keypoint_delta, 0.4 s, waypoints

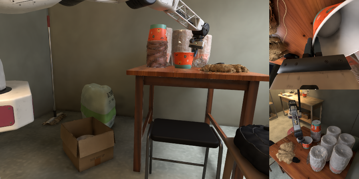R 451 -23 1310, -15 99 8, -85 -17 50, 5. Camera 802, 0 19 98, 100 -2 0

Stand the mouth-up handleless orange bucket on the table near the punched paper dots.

R491466478504501498497500502
